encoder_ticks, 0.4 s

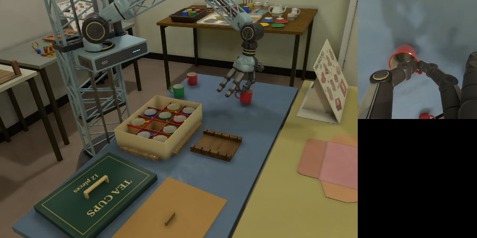R joints -56 63 -47 80 39 61 109, 739 340 82, -4 -17 -98, -26 -95 18, 0, tips 0 -11 175, 30 111 168, 0 8 177, -30 115 165. Torso joints 494. Base. Camera 1525 -778 767, -64 56 -52, 69 72 -8
1409,2769,1513,2957,2489,2746,3294,0,0,-11,175,30,111,168,0,8,177,-30,115,165,494,0,0,2048

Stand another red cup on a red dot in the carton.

1388,2672,1500,3011,2422,2747,3172,0,0,9,164,30,107,171,0,-25,157,-30,106,171,494,0,0,2048
